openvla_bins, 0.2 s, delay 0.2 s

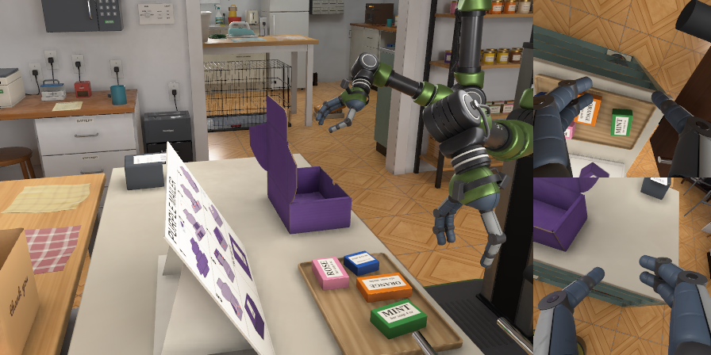R 191 -171 1514, -74 67 -1, -50 -54 67, 44, tips 0 -32 146, 12 30 147, -12 30 147. L 356 125 859, 2 93 36, 40 32 -86, 75, tips 0 47 145, 12 -45 146, -12 -45 146. Base. Camera 545, -1 -93 -36

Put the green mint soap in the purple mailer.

129 127 128 128 128 129 90 128 128 128 128 128 128 128 128 128 129 127 128 128 128 129 152 128 128 128 128 128 128 128 128 128 153 135 128
